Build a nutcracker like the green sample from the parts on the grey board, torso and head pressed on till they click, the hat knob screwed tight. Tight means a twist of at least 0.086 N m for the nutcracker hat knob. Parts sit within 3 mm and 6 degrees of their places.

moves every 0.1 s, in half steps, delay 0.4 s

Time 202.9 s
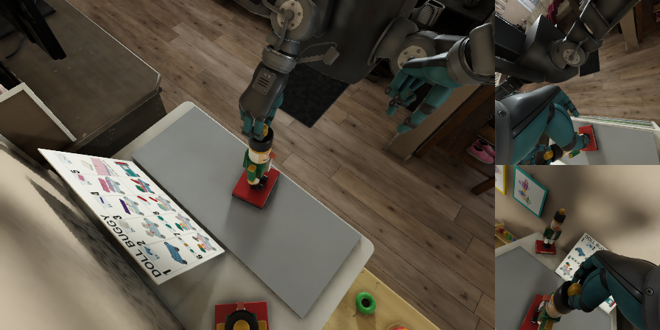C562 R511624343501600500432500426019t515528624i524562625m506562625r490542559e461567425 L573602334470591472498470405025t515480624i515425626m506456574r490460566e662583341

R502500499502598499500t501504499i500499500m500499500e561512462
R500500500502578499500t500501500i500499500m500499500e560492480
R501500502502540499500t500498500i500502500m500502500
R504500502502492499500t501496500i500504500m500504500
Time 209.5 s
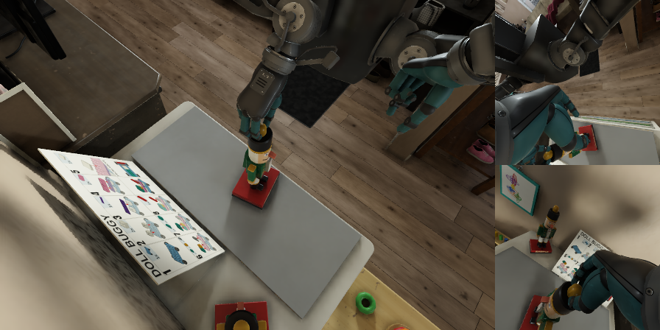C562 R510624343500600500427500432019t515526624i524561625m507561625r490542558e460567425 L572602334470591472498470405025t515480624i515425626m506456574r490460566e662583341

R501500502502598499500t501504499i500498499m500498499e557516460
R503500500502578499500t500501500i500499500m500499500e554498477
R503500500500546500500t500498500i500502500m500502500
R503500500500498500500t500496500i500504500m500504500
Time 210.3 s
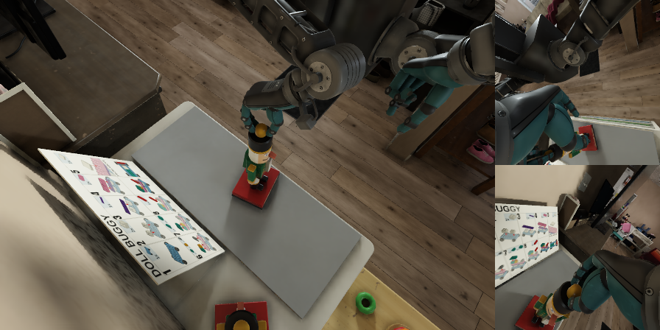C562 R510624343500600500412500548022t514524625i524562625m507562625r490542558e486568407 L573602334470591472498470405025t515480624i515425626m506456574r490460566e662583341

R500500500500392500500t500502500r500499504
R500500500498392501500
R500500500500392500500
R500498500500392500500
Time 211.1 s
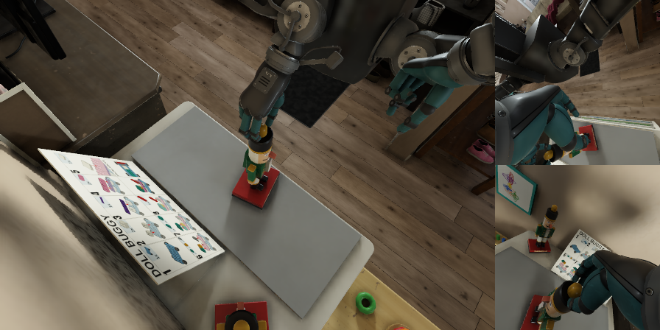C562 R511624343500600500439500421031t515524624i524569625m507570626r490540565e462566424 L572602334470591472498470405025t515480624i515425626m506456574r490460566e662583341

R499502498502406499500
R499502498502408499500
R499500498500406500500
R499500498500402500500
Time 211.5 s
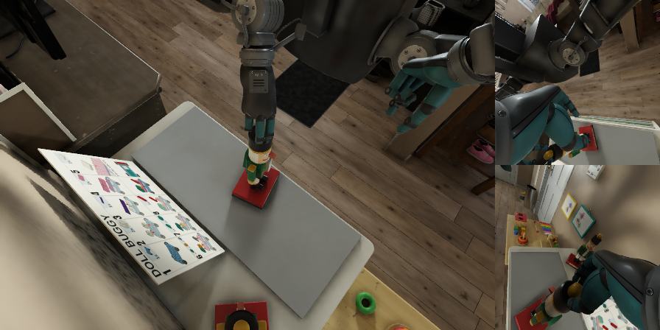C562 R511624343500600500511500401031t515524624i524569625m507570626r490540566e446579433 L572602334470591472498470405025t515480624i515425626m506456574r490460566e662583341

R500500500500396500500
R502502499500394500500
R502502499501392502500
R502502499501392502500e570506422
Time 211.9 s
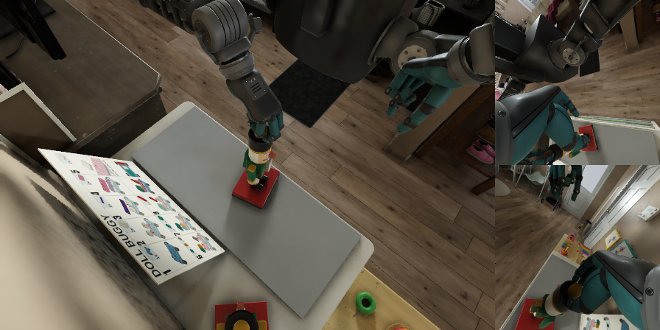C562 R511624343500600500572500431031t515524624i524569625m507570626r490540566e441594431 L572602334470591472498470405025t515480624i515425626m506456574r490460566e662583341

R500500500500390503500e576482430
R500500500500390503500e583456437
R500500500500392503500t500501500m499498500e585434451
R502500499500406503500i500499500e581414470
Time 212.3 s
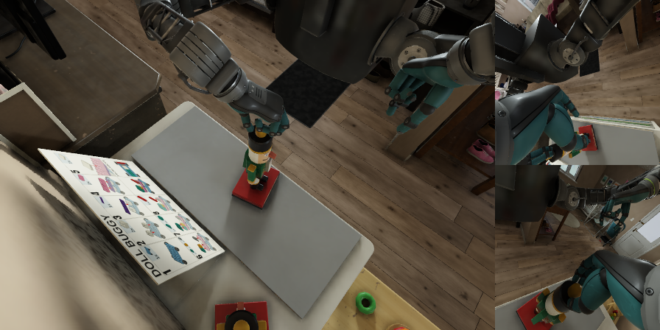C562 R511624343501600500600499502031t515524624i524569625m507570626r490540566e449605417 L572602334470591472498470405025t515480624i515425626m506456574r490460566e662583341

R501498502501426504500e577398488
R498498501501456504500e558418499
R496498501500482503500
R497500500
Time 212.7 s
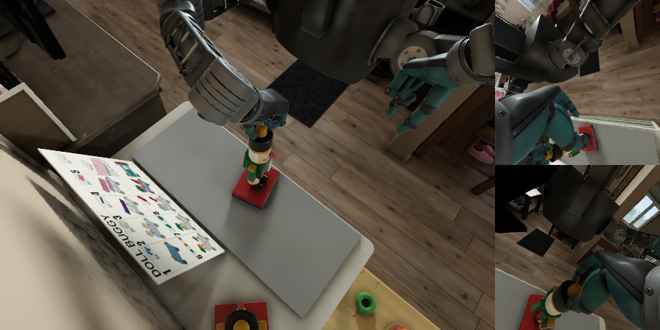C562 R511624343502600499569499572030t515524624i524569625m506569626r490540566e465597404 L573602334470591472498470405025t515480624i515425626m506456574r490460566e662583341

Rt500501500m500499500
Rt500504499m500498499
Rt500507499i500498500m500496499r500501498
Rt500504500i500496500m500495500r500500501
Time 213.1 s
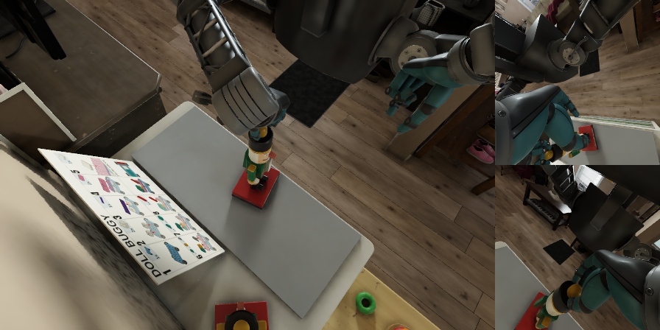C562 R511624343501600500547500588029t515525624i524568625m506569626r490540566e477582403 L572602334470591472498470405025t515480624i515425626m506456574r490460566e662583341

Rt500498500r500500501
Ri500496500m500496500
Ri500496500m501500500
Ri500496500
Ri500496500m500501500
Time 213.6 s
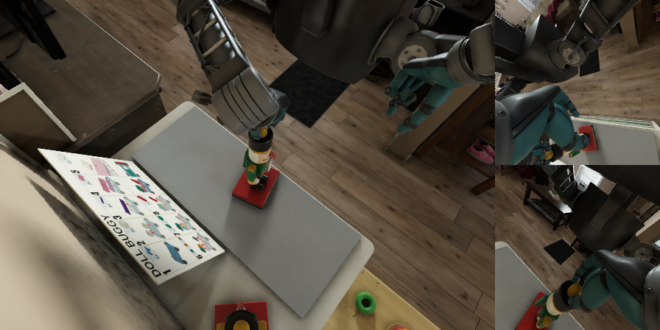C562 R511624343500600500547500588022t515527624i524566625m506564625r490540565e477582403 L572602334470591472498470405025t515480624i515425626m506456574r490460566e662583341

Rt500502500i500499500m500498500
Rt501506499i499498499m500496499r500500498
Rt500504499i499499499m500497499r500500497
Rt500504500m500497499r500500497
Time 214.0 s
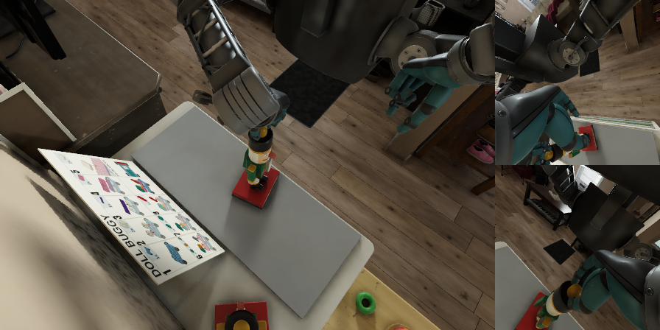C562 R511624343500600500547500588022t515525624i524562626m507564625r490540566e477582403 L572602334470591472498470405025t515480624i515425626m506456574r490460566e662583341

Ri500498500r500500497
hold
Rr500501498
hold
hold
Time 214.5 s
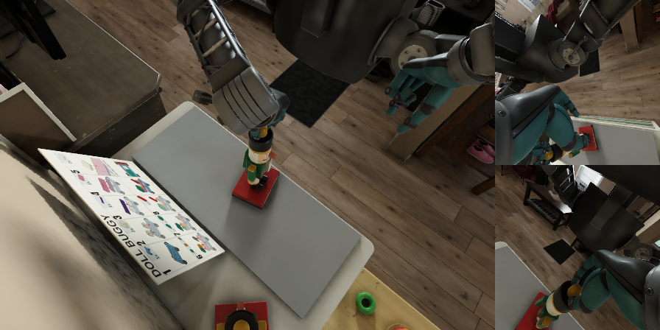C562 R511624343500600500547500588020t515527624i524562625m507562625r490540563e477582403 L572602334470591472498470405025t515480624i515425626m506456574r490460566e662583341

R500502500500514500500
R500504500500534500500e469518507
R500504500500558500500e442538518
R500504497499582498500t501505499i499498499m499496499r500500499
R499504498500584497500i499497499
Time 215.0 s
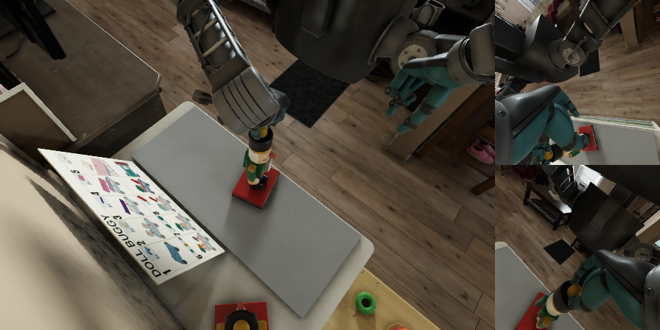C562 R511624343500600500548500588020t515527625i524562626m507563626r490541561e477582403 L573602334470591472498470405025t515480624i515425626m506456574r490460566e662583341

R500502500500568497500t501505499r500500498e441508541
R500502500499542498500
R502502499499518498500
hold
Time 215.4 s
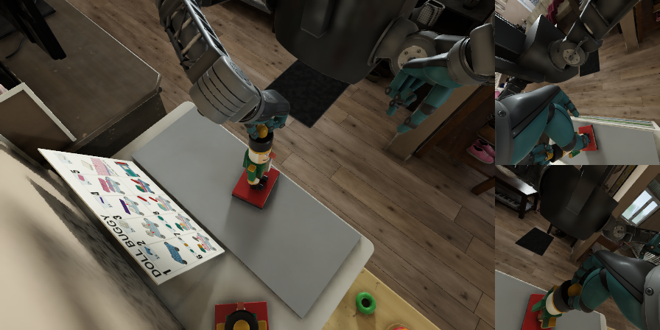C562 R511624343500600500583500556020t515527624i524562625m506562626r490541560e466587407 L573602334470591472498470405025t515480624i515425626m506456574r490460566e662583341

hold
R499502498500502500500
R499504498500518500500t502511497i499495498m500494497
R500504500500534500500t503519494i499491497m500490496r500501500
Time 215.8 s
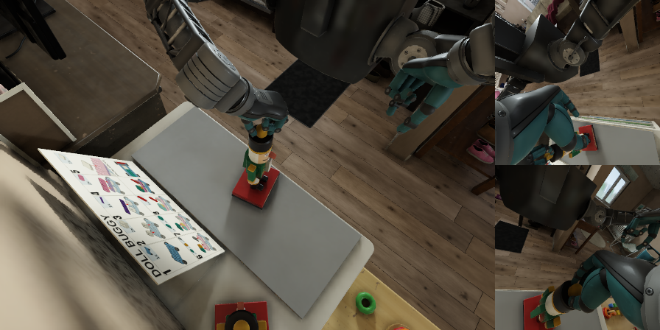C562 R511625343500600500594500533020t514527624i524561625m506562626r490541558e458588413 L572602334470591472498470405025t515480624i515425626m506456574r490460566e662583341

R498504501500542500500t503522493i498490496m500489495r500501499
R500504500500540500500t503522493i498489497m500488496r500501498
R500502500500526500500m499488495
hold
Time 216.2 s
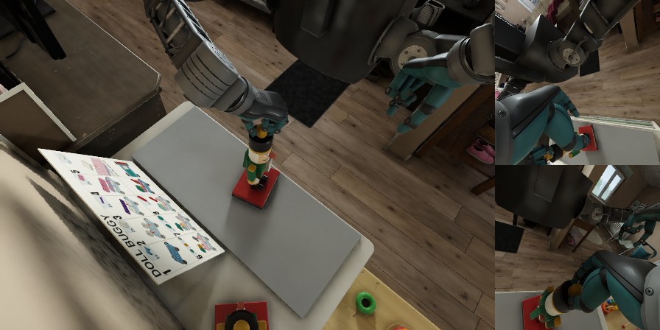C562 R511625343501600500597500525018t514528624i524561625m506562625r490541558e457588414 L573602334470591472498470405025t515480624i515425626m506456574r490460566e662583341

Rt505522493
hold
R499504498500504500500
R499504498500518500500
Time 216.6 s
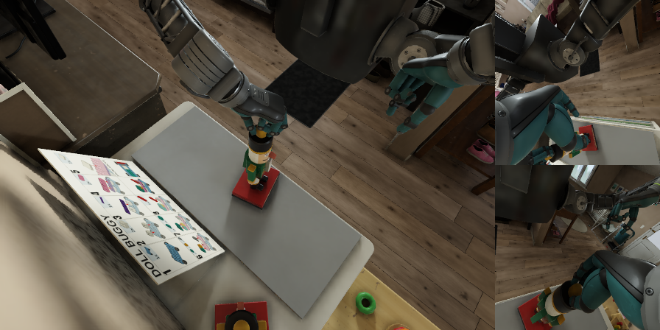C562 R511625343500600500600500503017t513528624i524560625m506562625r490543556e452587420 L572602334470591472498470405025t515480624i515425626m506456574r490460566e662583341

R500504500500534500500e485482530
R500504500500542500500t506522493r500501499
R499504498500542500500
R499504498500526500500
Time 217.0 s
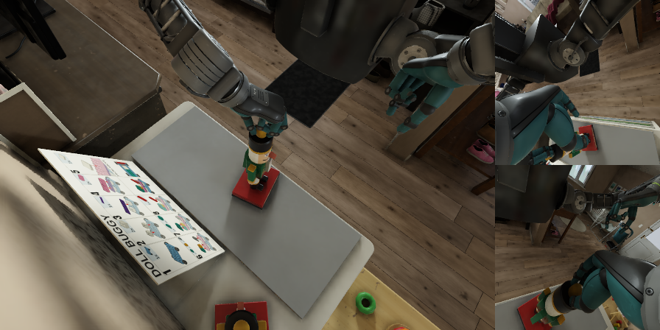C562 R511625343501600500600499500017t513528624i524560625m506562625r490543556e452587420 L572602334470591472498470405025t515480624i515425626m506456574r490460566e662583341

R499504498500510500500t508522493
hold
hold
R498502501498518501500
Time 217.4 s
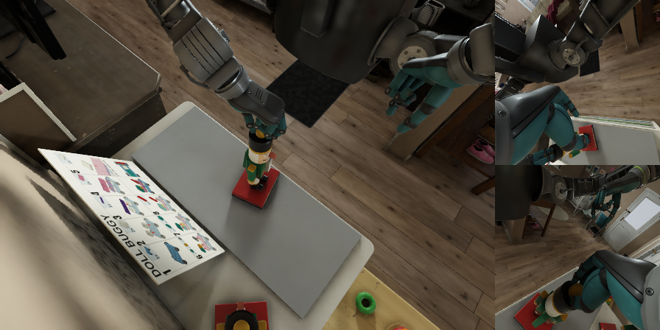C562 R511625343501600500596499473017t512528624i524560625m505562625r490544556e449583426 L572602334470591472498470405025t515480624i515425626m506456574r490460566e662583341

R498502501500534500500e495472528
R498502501500526500500
hold
hold
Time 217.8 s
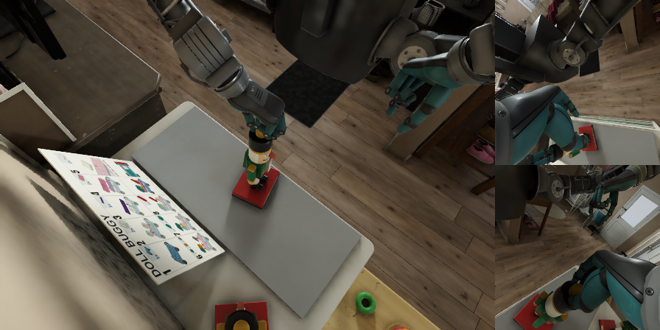C562 R512625343501600500595499470017t515528624i524559625m505561625r490544555e448582427 L573602334470591472498470405025t515480624i515425626m506456574r490460566e662583341

R500502500500518500500
R500502500500534500500
R498502501500526500500
hold
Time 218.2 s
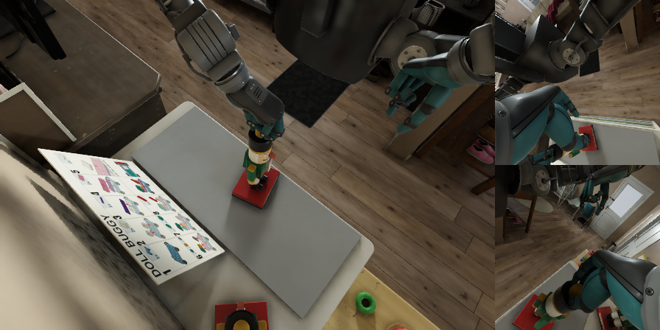C562 R511625343501600500590499456017t514529624i524559625m505562625r490544555e448579431 L573602334470591472498470405025t515480624i515425626m506456574r490460566e662583341

hold
R500502500500502500500t506517495i498493497m500490496
Rt502506499i499498499m500497499
Rt500499500i500501500m500501500
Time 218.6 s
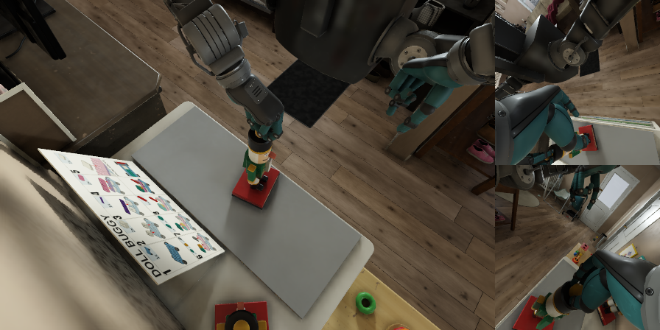C562 R511625343501600500582499443017t512529624i524559625m506562625r490544555e448575434 L572602334470591472498470405025t515480624i515425626m506456574r490460566e662583341

Rt500497500i500503500m500503500
Rt501495500i500505500m500505500
Rt502490500i500514500m500511500r500498504
Rt503490500m500509500r500499505
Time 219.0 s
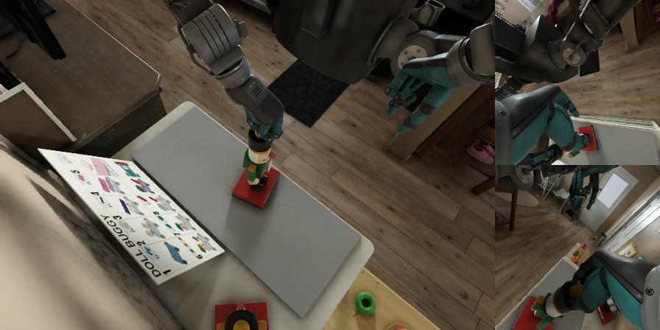C562 R511625343501600500582499442018t512528624i524560625m506563626r490544555e448575434 L572602334470591472498470405025t515480624i515425626m506456574r490460566e662583341

Rt503491500m500505499r500499505
Rt502500500i500502500r500499505
Rt500504500i500499500r500499505
Rm501500500r500499504
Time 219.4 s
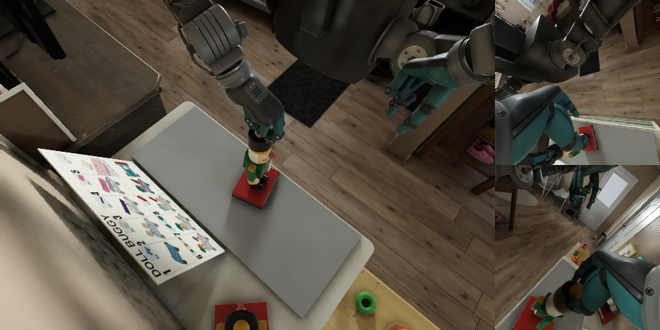C562 R511625343501600500581499442035t513520624i524570625m506571626r490542558e448575434 L572602334470591472498470405025t515480624i515425626m506456574r490460566e662583341

hold
Rr500499501
hold
hold
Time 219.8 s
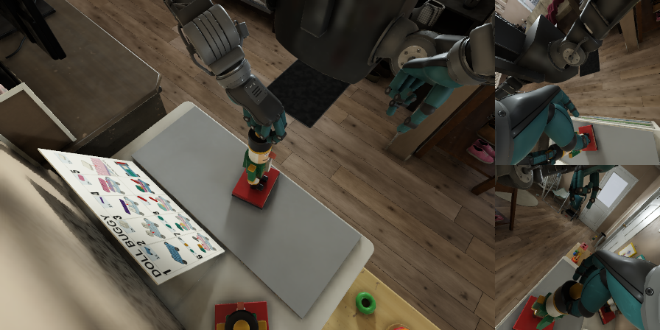C562 R511625343501600500581499442040t515519624i524574625m506574625r490541564e448575434 L572602334470591472498470405025t515480624i515425626m506456574r490460566e662583341

Rt500504500i500496500m500496500
hold
Ri500496500m500496500
Rt500504500i500496500m500496500
Ri500496500m500496500
Rt500504500i500496500m500496500
Rt500505500i500496500m500496500
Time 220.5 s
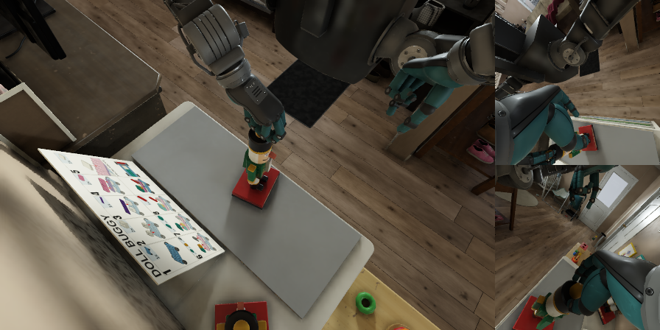C562 R511625343501600500581499442033t515522624i524570625m507571625r490540566e448575434 L572602334470591472498470405025t515480624i515425626m506456574r490460566e662583341

Rt500506500i500496500m499500500
Rt500507500i500496500m500501500
Rt500508499m500501500
Rt500509499i499500500
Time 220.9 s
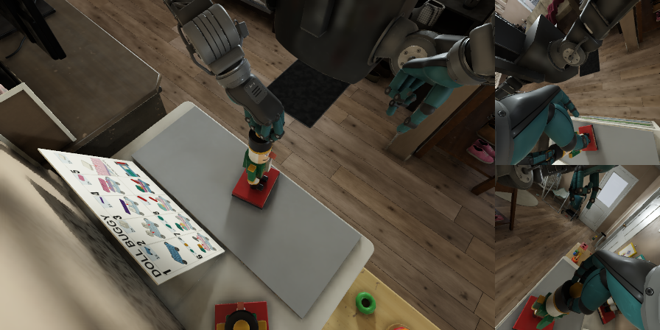C562 R511625343501600500581499442028t515523624i524566625m507566625r490540566e448575434 L572602334470591472498470405025t515480624i515425626m506456574r490460566e662583341

Rt500510499
hold
Rt500510499
Rt500511499
Rt500512499
Rt500513498
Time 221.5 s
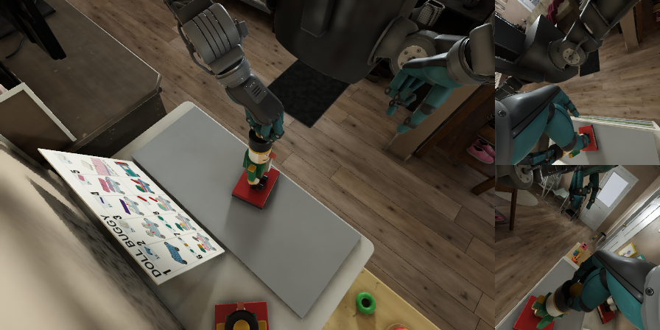C562 R511625344500600500581500442025t515525626i524564626m506567625r490540566e448575434 L572602334470591472498470405025t515480624i515425626m506456574r490460566e662583341

Rt500514498
Rt500515498
hold
Rt500513497i500497499m500498499
Rt501517495i500495498m500496498r500500499
Rt501521494i499493498m500494498r500500497
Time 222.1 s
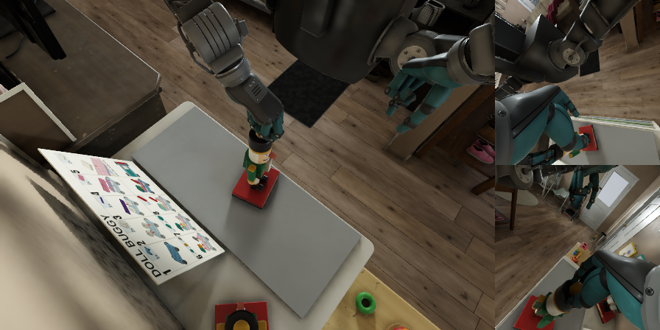C562 R511625344500600500581500442024t515527627i524565626m507568626r490540566e448575434 L572602334470591472498470405025t515480624i515425626m506456574r490460566e662583341

Rt501519494i499493498m499494498
Rr500500497
Rr500500497
Rm500494498
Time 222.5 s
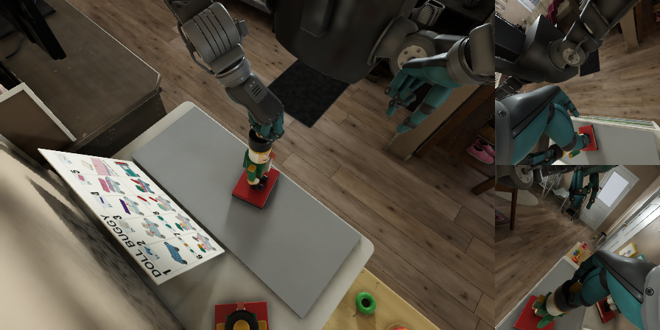C562 R511625343500600500581500442019t515532626i524564625m507567625r490540565e448575434 L572602334470591472498470405025t515480624i515425626m506456574r490460566e662583341

Rr500500497
hold
Rr500501497
hold
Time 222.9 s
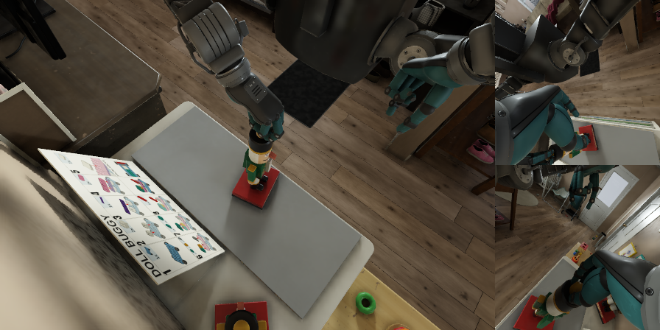C562 R511625344500600500581500442018t515532626i524564625m506567625r490540561e448575434 L572602334470591472498470405025t515480624i515425626m506456574r490460566e662583341

R502508499t501522493i498490498m500492498
R502514499t502523492i498490497m500492497r500501499
R503520500
R503528500m500492497r500501499
R503534500
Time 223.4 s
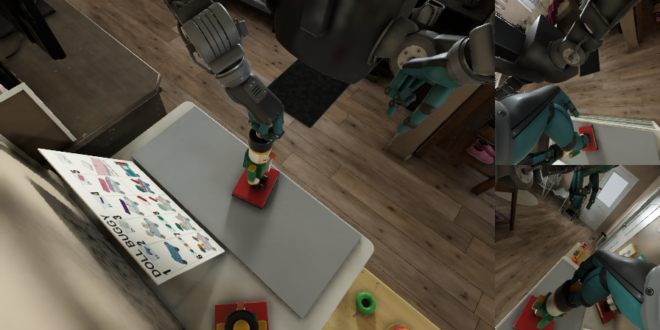C562 R511625344500600500581500442018t515532626i524564625m506567625r490541557e448575434 L572602334470591472498470405025t515480624i515425626m506456574r490460566e662583341

R503540500e498508497
R503542500
hold
hold
